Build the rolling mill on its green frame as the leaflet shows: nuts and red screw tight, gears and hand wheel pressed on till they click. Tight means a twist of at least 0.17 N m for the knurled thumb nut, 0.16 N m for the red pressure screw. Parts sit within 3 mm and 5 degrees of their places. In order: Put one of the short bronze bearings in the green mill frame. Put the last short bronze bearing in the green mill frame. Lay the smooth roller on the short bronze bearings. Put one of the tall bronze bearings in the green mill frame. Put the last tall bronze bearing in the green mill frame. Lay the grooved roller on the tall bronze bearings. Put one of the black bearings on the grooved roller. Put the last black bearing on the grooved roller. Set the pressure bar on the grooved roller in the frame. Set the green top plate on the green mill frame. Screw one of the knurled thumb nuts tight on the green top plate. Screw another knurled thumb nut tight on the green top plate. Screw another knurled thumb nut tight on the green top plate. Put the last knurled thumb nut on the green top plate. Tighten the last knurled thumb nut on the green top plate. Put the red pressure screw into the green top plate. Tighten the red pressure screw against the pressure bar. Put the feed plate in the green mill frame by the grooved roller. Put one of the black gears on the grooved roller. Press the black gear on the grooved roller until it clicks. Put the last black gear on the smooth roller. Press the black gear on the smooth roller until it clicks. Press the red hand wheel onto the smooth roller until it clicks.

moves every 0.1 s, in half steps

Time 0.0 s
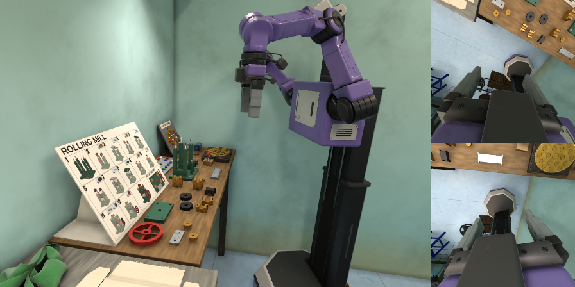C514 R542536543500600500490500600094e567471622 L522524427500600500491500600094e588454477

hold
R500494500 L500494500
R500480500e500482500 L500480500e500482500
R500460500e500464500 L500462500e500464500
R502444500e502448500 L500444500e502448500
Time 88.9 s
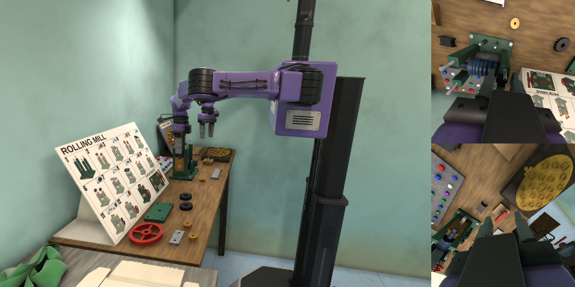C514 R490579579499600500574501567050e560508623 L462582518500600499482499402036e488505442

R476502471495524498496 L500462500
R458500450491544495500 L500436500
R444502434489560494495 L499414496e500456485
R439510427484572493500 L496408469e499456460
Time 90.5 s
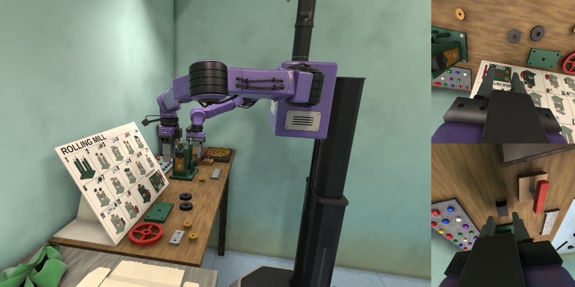C514 R475602562496598480598500480040e547525615 L456578479500600500482500402039e492503405

hold
hold
R499498498
hold
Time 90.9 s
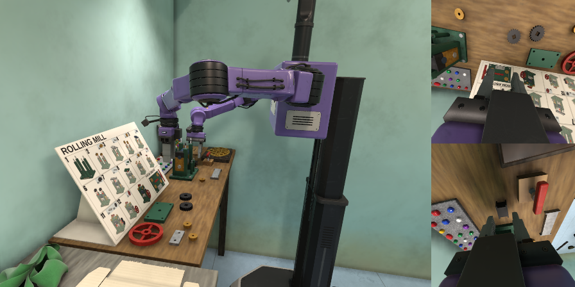C514 R475602562495598480598501480040e547525615 L456578478500600500482500402039e493503405

hold
hold
R501514502497500499500
R501530502
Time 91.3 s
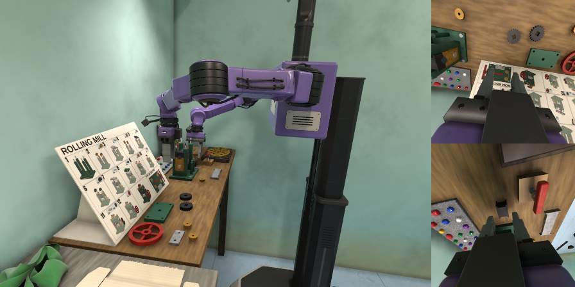C514 R475602562496598480598500480040e547525615 L456578478500600500482500402039e493503405

R501542502
R501544502
R501532502
L502500499
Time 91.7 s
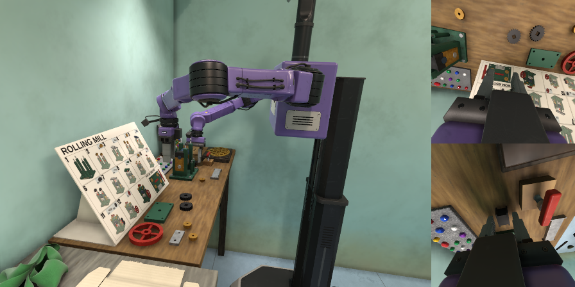C514 R475609562496598479598500480040e546527614 L456578478500600500482500402039e493503405

R500506500
hold
hold
R500500500500500500472
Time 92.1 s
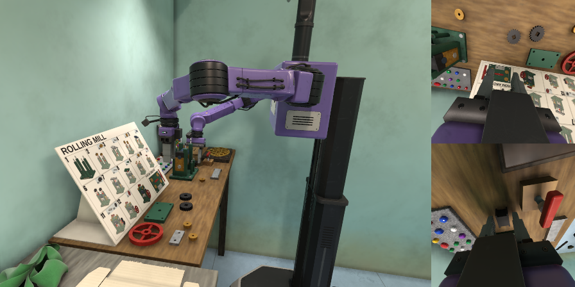C514 R475609562496598479598500480035e546528613 L456578478500600500482500402039e493503405

hold
hold
L500500500
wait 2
R500482500
R499462498498504501500
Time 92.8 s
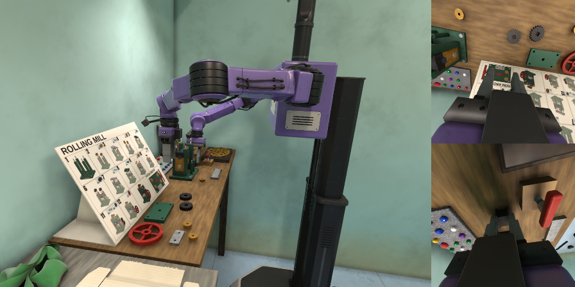C514 R475608563496598479598500480026e546527613 L456578478500600500482500402039e493503405

R495432493498518501500
R492412486499536498500
R486398482499556498500
R484394476499570498500
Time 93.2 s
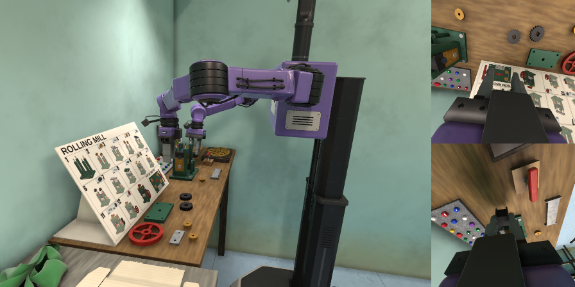C514 R474595561492598480592499461026e547523615 L456578478500600500482500402039e493503405

R481394473500578500500e498480505
R481394473500582500500
R481394473500582500500
R483394472500582500500
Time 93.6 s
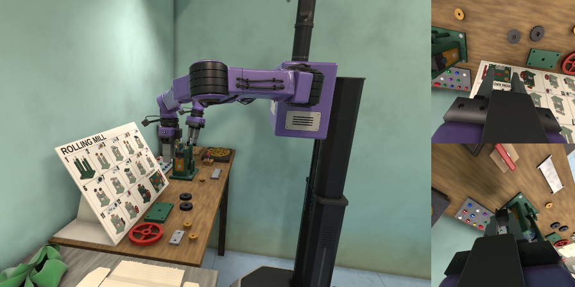C514 R471579556484598485567499425026e546520616 L456578478500600500482500402039e493503405

R483394472500582500500
R482398471499584498500
R482410466499584498500
R482430460500584500500e448488467
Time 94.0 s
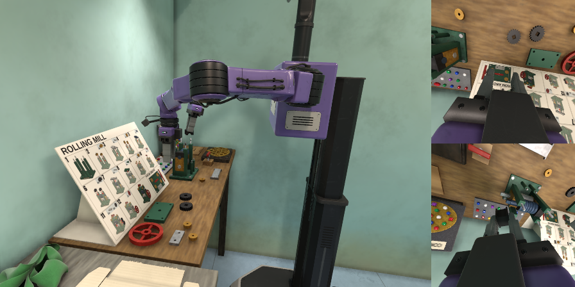C514 R468563552480598493527499404026e541515614 L456578478500600500482500402039e493503405

R484466444500582500500
R484502433500578500500
R490534442500560500500
R494552457500540500500
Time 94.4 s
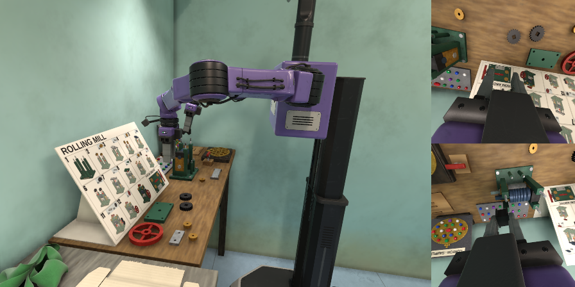C514 R466562544479598501491499400026e532517607 L456578478500600500482500402039e493503405

R497556477
R499552492500510500500
R501538497
hold
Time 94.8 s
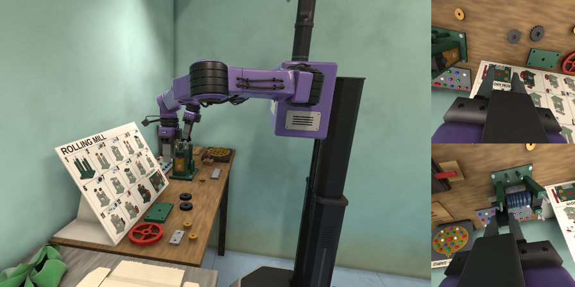C514 R466571541479598503482499402026e530520604 L456578478500600500482500402039e493503405

hold
hold
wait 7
R503498501
hold
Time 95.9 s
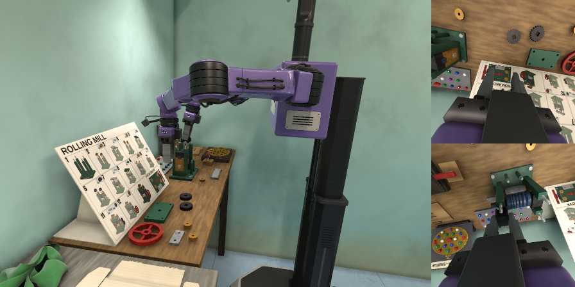C514 R466572541479598503482499402026e530521604 L456578478500600500482500402039e493503405

hold
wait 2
R500500500501498502500
hold
R500504500
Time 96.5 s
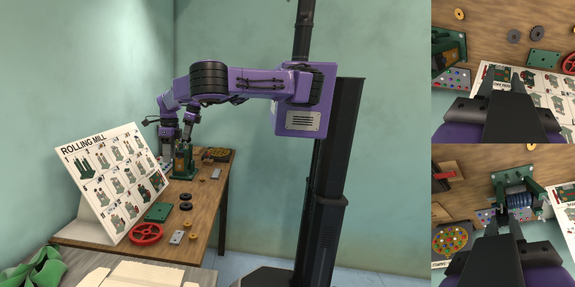C514 R466572541478598503483499402026e531521604 L456578478500600500482500402039e493503405

R502508499
R502510499
R502512499
hold
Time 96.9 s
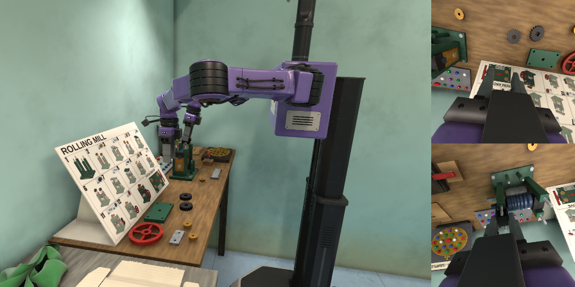C514 R466574541478598503483499402026e531522604 L456578478500600500482500402039e493503405

R500506500
R500506500
R500510500
R501512502
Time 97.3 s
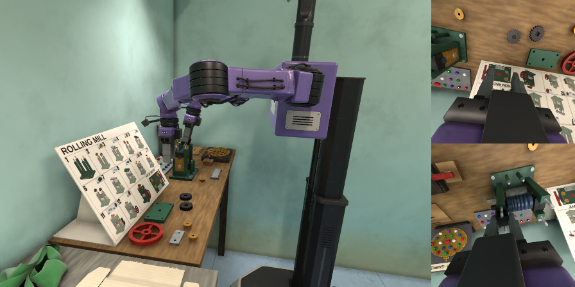C514 R466575541478598503483499401026e531522604 L456578478500600500482500402039e493503405

R501510502
R501512502
R501512502
R501514502
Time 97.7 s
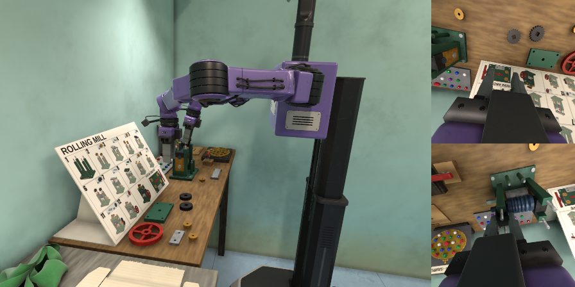C514 R466577541478598503483499401026e531523604 L456578478500600500482500402039e493503405

R501514502
R501516502
R501516502
R501516502
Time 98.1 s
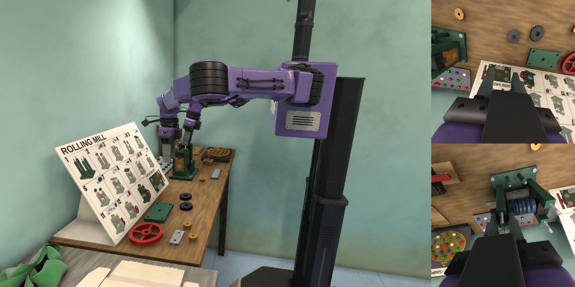C514 R466579541478598503483499401026e532524604 L456578478500600500482500402039e493503405

R501514502
R501512502
R501510502
hold
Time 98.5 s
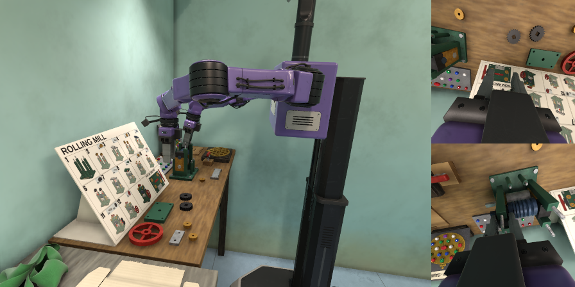C514 R466581541478598503483499401026e532525604 L456578478500600500482500402039e493503405

hold
hold
R501500502
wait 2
R500500500500500500510
R500496500500500500506
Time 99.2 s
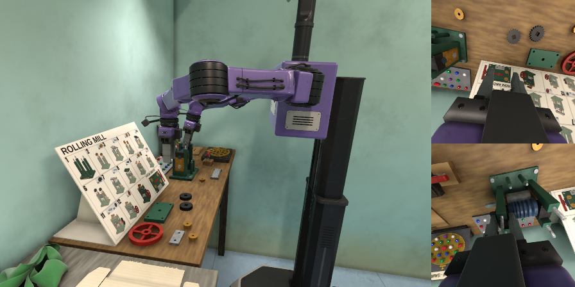C514 R466582541478598503483499402034e532525604 L456578478500600500482500402039e493503405

R502480499
R501460497e496488501
R504432499500498500500e496474506
R509414496502492499500e494466507
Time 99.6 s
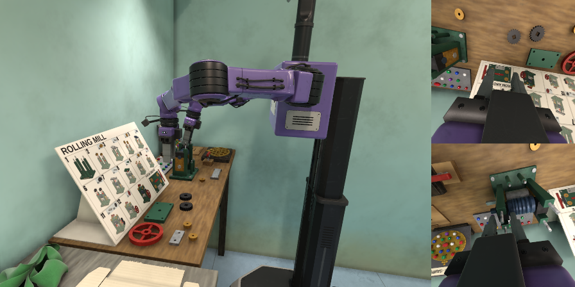C514 R466577541478598503483499401032e531524604 L456578478500600500482500402039e493503405

R535424490502472495500
R562448482501450493505
R584480477503432490500
R594500476502422488500
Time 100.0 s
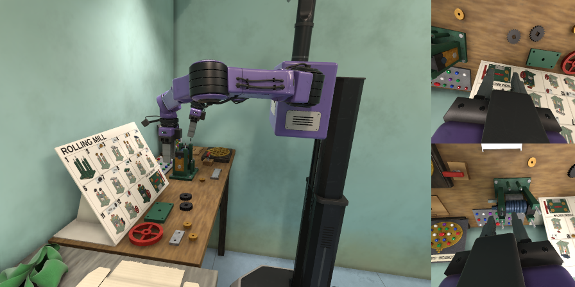C514 R471567539480598500499500400037e533519607 L456578478500600500482500402039e493503405

R592522476504418488500
R584540479506416487503
R574560481506418489500
R565572485507418491500
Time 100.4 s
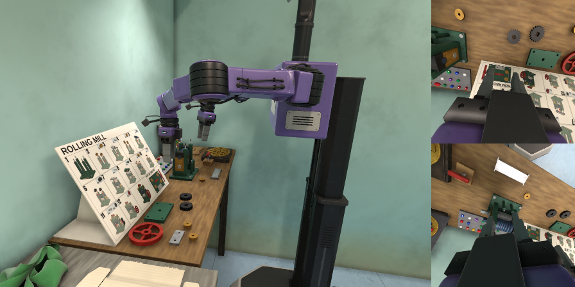C514 R487572535488599495547502411040e536518610 L456578478500600500482500402039e493503405

R559582487507418491500e506518500
R556586489510418492503e502524495
R554588489510418492500
R552588490510418492500
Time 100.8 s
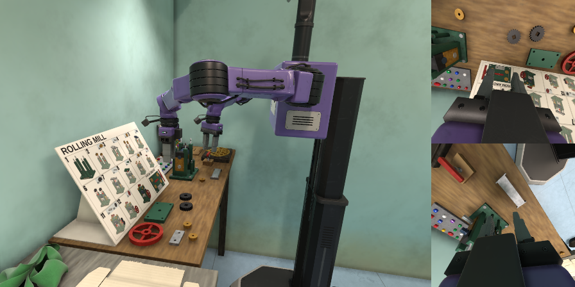C514 R495585533494600496580502440043e537521609 L456578478500600500482500402039e493503405

R552592490508420493500
R548592490508428493500
R536584492505446496500
R522570496503468497500
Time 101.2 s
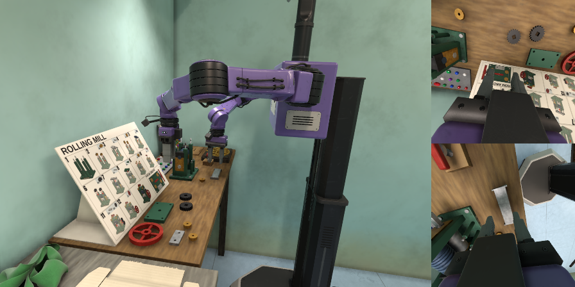C514 R502598532499600499596501473043e535524607 L456578478500600500482500402039e493503405

R510546498502484499500
R504524500
hold
hold
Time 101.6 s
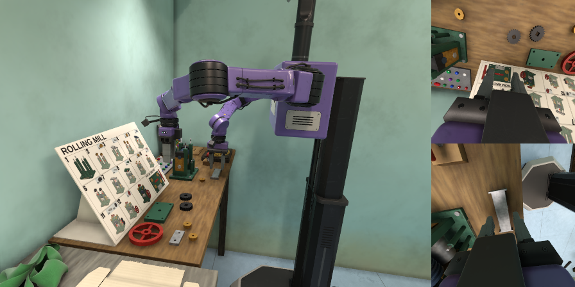C514 R504605532500600500599501483043e535526606 L456578478500600500482500402039e493503405

hold
R500500500
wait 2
R500510500
R498518501499500498500
R497528499
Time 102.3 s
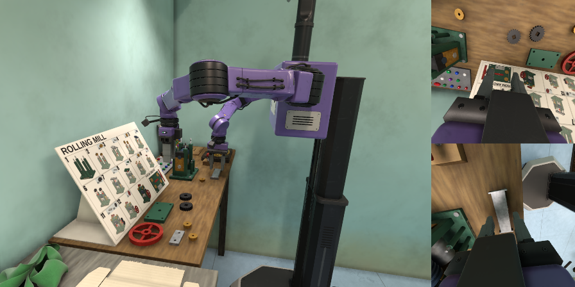C514 R504606532500600500599500483043e535526606 L456578478500600500482500402039e493503405

R497534499
R499534498
R500532500e505520496
hold
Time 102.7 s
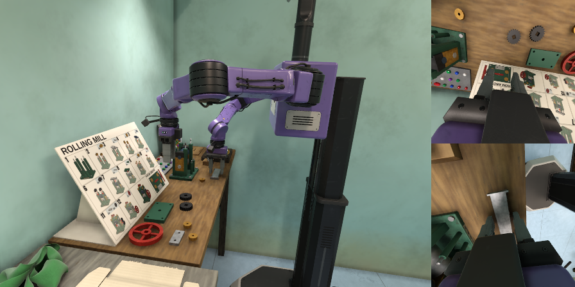C514 R504611532500600500599500483043e535529604 L456578478500600500482500402039e493503405

R500512500
R500504500
hold
hold
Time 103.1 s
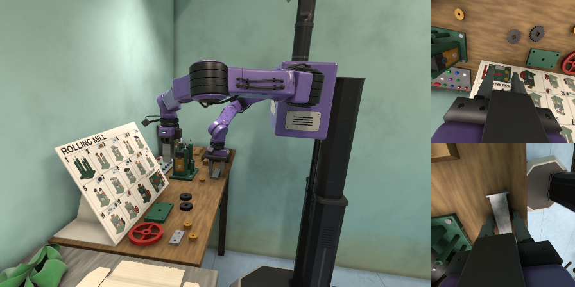C514 R504613532500600500599500483043e535530604 L456578478500600500482500402039e493503405

R500500500500500500473
hold
hold
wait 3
R500482500
